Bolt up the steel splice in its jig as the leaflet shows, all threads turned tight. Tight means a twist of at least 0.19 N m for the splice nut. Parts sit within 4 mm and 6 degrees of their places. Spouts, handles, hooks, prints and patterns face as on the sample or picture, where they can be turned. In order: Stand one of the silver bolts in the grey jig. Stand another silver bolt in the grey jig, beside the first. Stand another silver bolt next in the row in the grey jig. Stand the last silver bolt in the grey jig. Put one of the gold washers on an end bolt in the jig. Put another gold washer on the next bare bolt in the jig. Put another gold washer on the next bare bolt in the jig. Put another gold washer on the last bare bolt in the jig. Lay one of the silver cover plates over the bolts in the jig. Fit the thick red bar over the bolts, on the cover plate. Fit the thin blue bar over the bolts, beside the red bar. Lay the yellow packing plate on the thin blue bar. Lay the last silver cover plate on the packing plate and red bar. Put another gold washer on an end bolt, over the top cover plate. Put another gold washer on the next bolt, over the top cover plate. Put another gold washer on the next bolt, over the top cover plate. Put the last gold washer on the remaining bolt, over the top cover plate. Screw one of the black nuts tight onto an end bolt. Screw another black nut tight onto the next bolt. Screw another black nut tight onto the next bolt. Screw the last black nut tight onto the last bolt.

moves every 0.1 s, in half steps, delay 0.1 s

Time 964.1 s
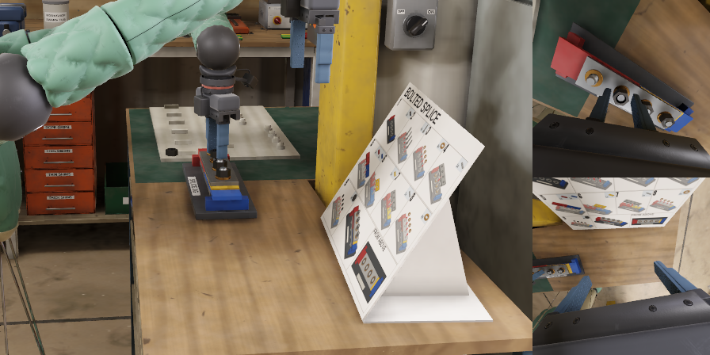C517 R517563584500600500528500404110e411564544 L478625683500600500556500417036e450569806

L498496502500434500500
hold
L496496502500496500500
L498496502500500500464
hold
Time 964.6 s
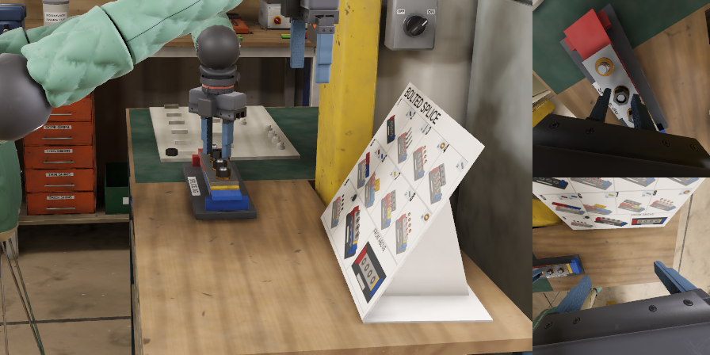C517 R517563584500600500528500404110e411564544 L478625683500600500584500445036e448563806

hold
hold
L496498500500508500500
L496498500500546500500
L496498500500586500500
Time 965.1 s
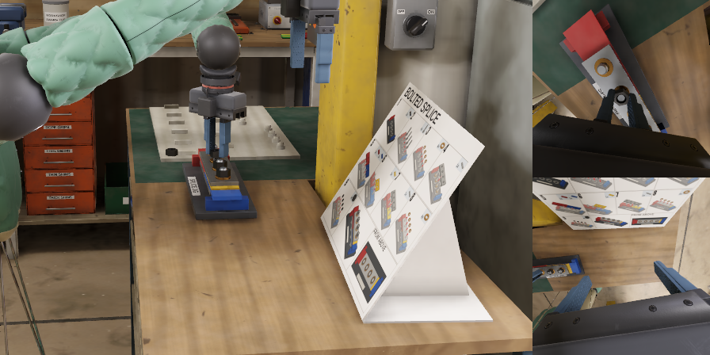C517 R517563584500600500528500404110e411564544 L478625683500600500581500441023e448563806

L498498500500608500500
L498498500500610500500
L498498500500610500500
L496498500498612500500
L496498500498612500500
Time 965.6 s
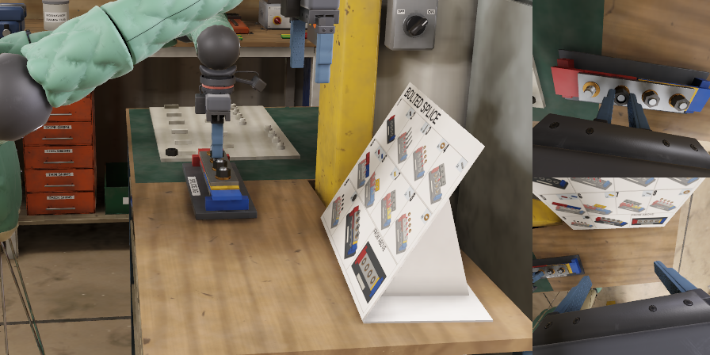C517 R517563584500600500528500404110e411564544 L478625683500600500498500400023e451572806

L498498500500612500500
L498498500500610500500
L498498500500610500500
L496498500498610500500
L498498500498610500500
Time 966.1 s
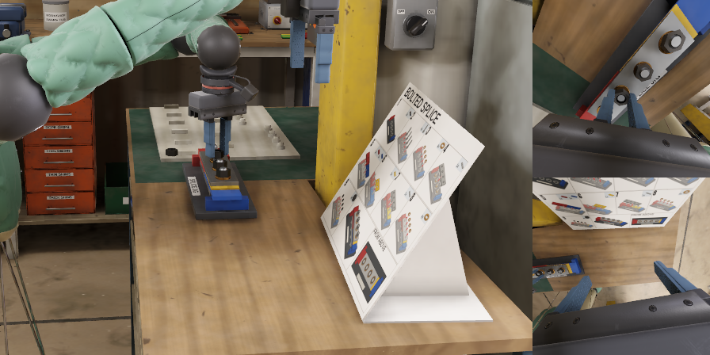C517 R517563584500600500528500404110e411564544 L478625683500600500414500449023e453580806

L498498500498612500500
L498498500500610498500
L498498500500610498500
L498498500498610500500
L498498500498612500500
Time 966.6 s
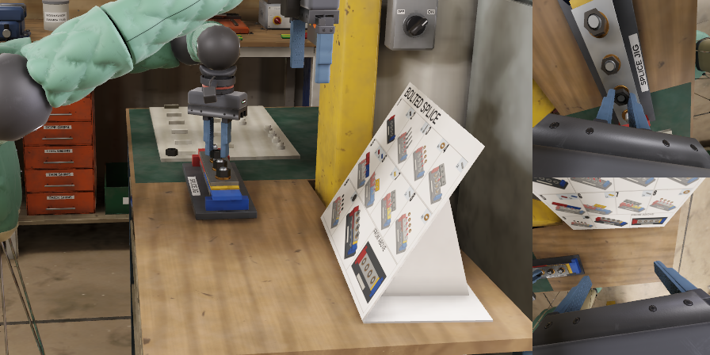C517 R517563584500600500528500404110e411564544 L478625683500600500411500545023e454586806

L498498500500612500500
L498498500500610500500
L498498500498610500500
L498498500498610500500
L498498500498610500500
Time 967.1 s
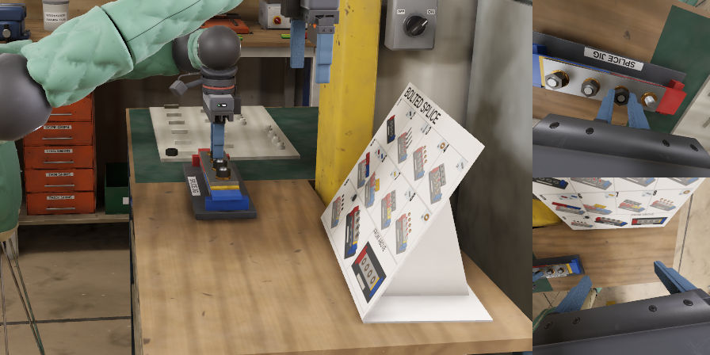C517 R517563584500600500528500404110e411564544 L478625683499600500491500600023e455591805

L498498500498610500500
L498498500500610500500
L498498500500612500500
L498498500498604500500
L498498500498568500500
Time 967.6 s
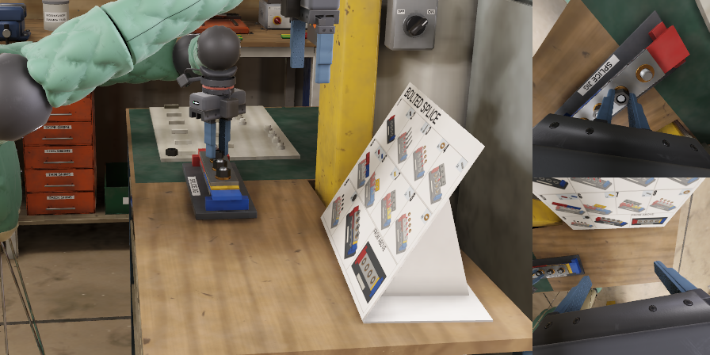C517 R517563584500600500528500404110e411564544 L478625683500600501579500562023e455595804

hold
hold
hold
L498498500498500500513
hold
hold
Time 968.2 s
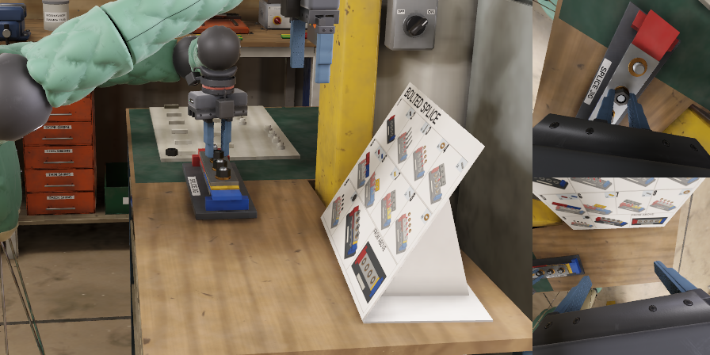C517 R517563584500600500528500404110e411564544 L478625683500600500590500544027e455596804

L496496502
L496496502500474498500
L496496502500432500500
L498496502500402500500
L498498502500390500500
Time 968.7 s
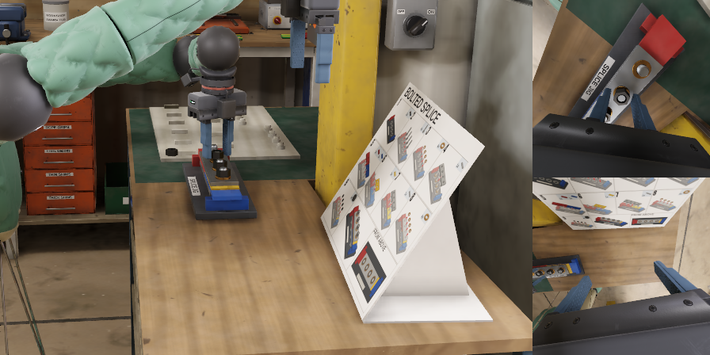C517 R517563584500600500528500404110e411564544 L478625683500600500578500563036e455595804

L498498500500388500500
L496498500500390500500
L496496502500390500500
L498496502500390500500
L498496502500390500500
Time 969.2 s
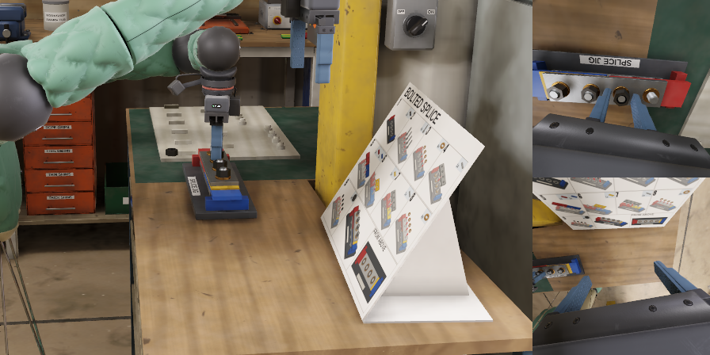C517 R517563584500600500528500404110e411564544 L478625683500600500489500599036e455591805

L496496500500390500500
L496496500500390498500
L498496500500390498500
L498496502498390500500
L498498502498392500500
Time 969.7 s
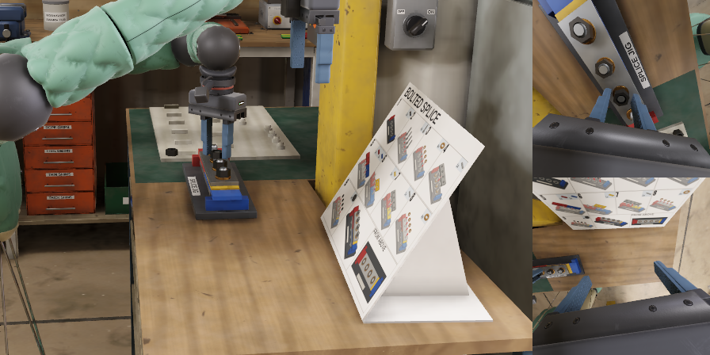C517 R517563584500600500528500404110e411564544 L478625683500600500410500543036e454586806

L498498502500390500500
L496496500500390500500
L496496500500388500500
L498498502500388500500
L498498502500390498500
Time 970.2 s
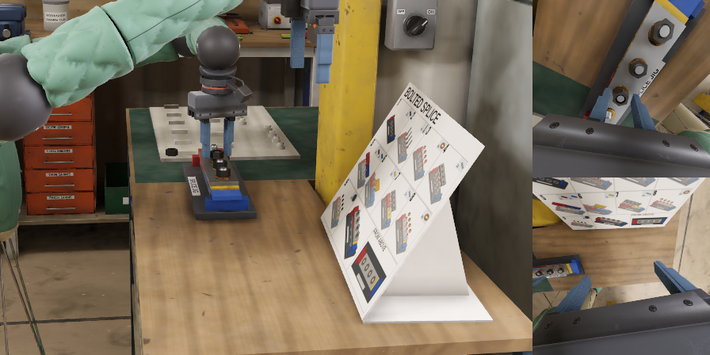C517 R517563584500600500528500404110e411564544 L478625683500600500415500447036e453581806

L498496502500392498500
L498496502500390500500
L498496502500390500500
L496496502500390500500
L496498502500392500500
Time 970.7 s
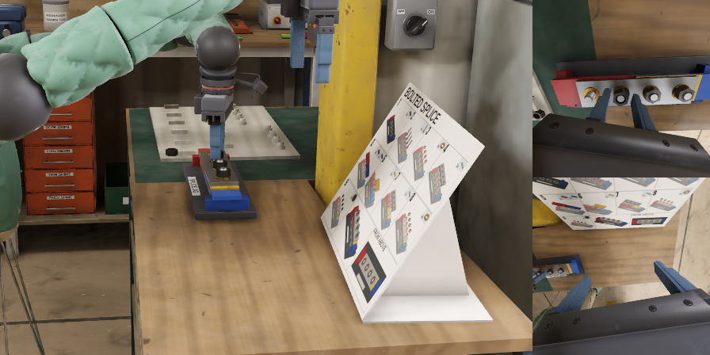C517 R517563584500600500528500404110e411564544 L478625683500600500500500400036e451573806

L498496502498388500500
L498496502500388500500
L498496502500414500500
L498496500500458500500
L498498500500488500500
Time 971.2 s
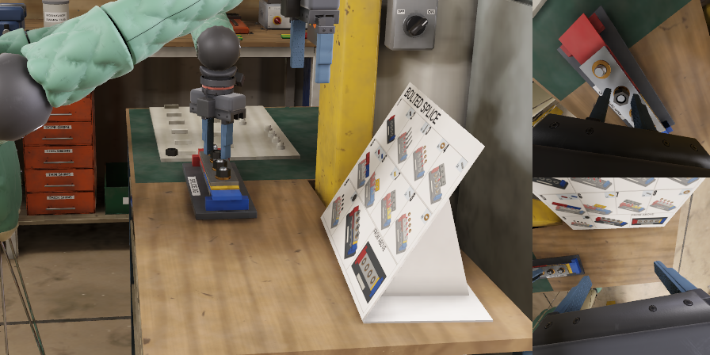C517 R517563584500600500528500404110e411564544 L478625683500600500581500441036e449565806

hold
L496496502500500498464
L496496502
hold
hold
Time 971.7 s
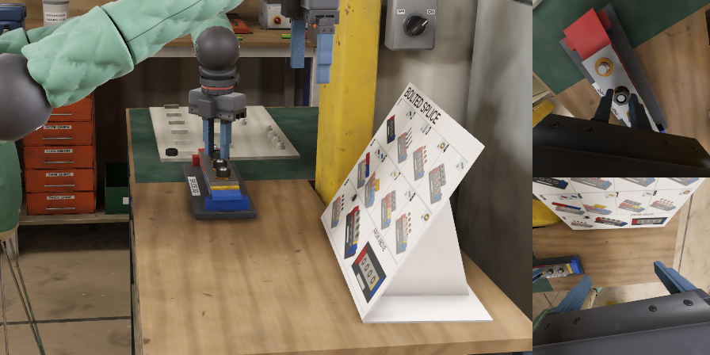C517 R517563584500600500528500404110e411564544 L478625683501600500584500445023e449564806

L498498502500526500500
L498498502500568500500
L498498502500598500500
L498498500500610500500
L498498500500608500500
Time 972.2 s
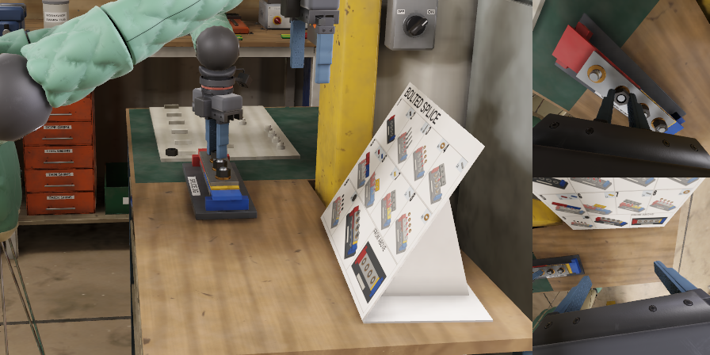C517 R517563584500600500528500404110e411564544 L478625683501600500554500416023e450568806

L498498500500610500500
L498498500500608500500
L498498500500610500500
L498498500500610500500
L498498500500612500500
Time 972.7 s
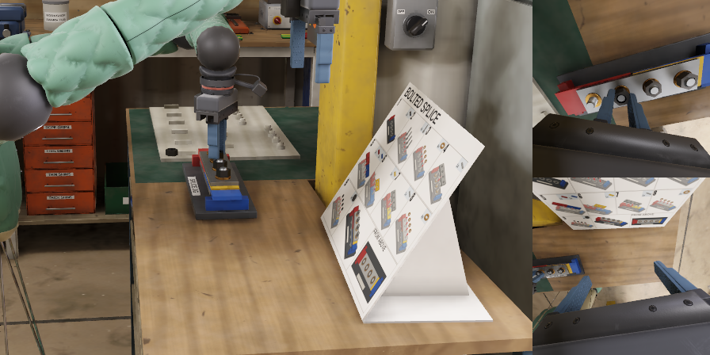C517 R517563584500600500528500404110e411564544 L478625683500600500459500409023e452577807

L498498500500608500500
L498498500498610500500
L498498500498612500500
L498498500500610498500
L498498500500610498500
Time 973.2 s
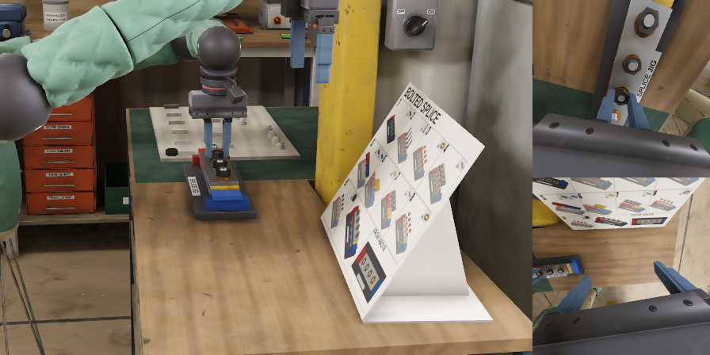C517 R517563585500600500528500404110e411564544 L478625683500600500401499487023e453584806

L498498500500612500500
L498498500500610500500
L496498500498610498500
L496498500498612498500
L496498500500612500500
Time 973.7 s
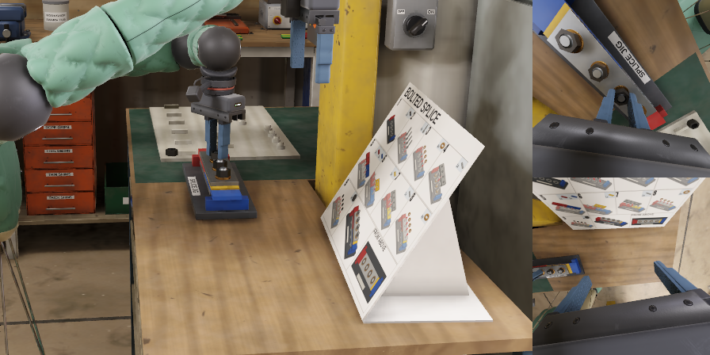C517 R517563584500600500528500404110e411564544 L478626683500600500436500576023e454589806

L498498500500610500500
L496498500500610500500
L496498500500608500500
L496498500498610500500
L498498500498610500500
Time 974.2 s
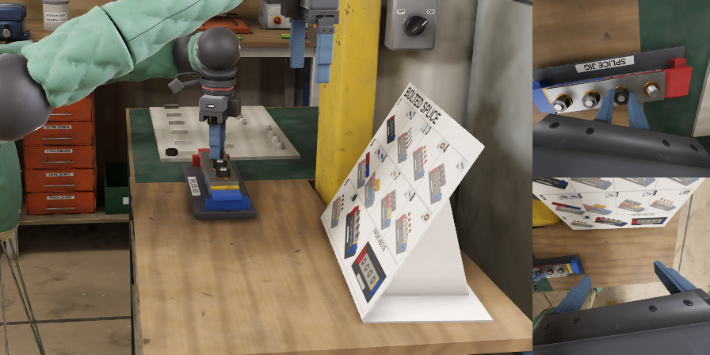C517 R517563584500600500528500404110e411564544 L478626683500600501531499595023e455593805

L498498502500612500500
L498498502500588500500
L498498502498544500500
hold
hold
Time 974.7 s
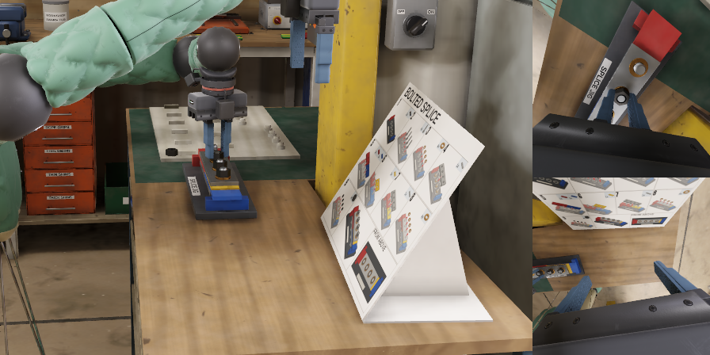C517 R517563584500600500528500404110e411564544 L478626683500600500589500545023e455596804

L498498500500500500513
hold
hold
L496496502
L496496502498492500500
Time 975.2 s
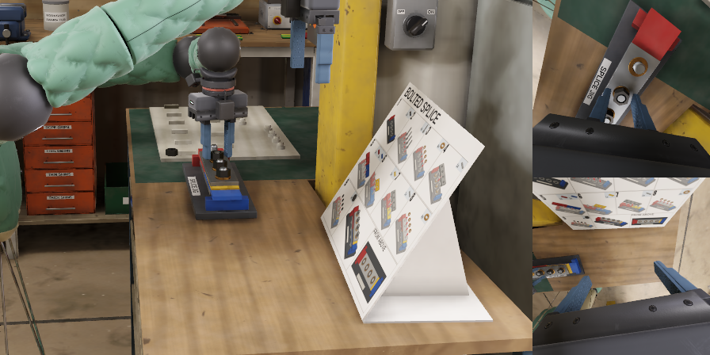C517 R517563584500600500528500404110e411564544 L478626683500600501590500544036e455596804

L496496502500454500500
L498496502500414500500
L498496500500394500500
L498498500500392500500
L496498500500388500500
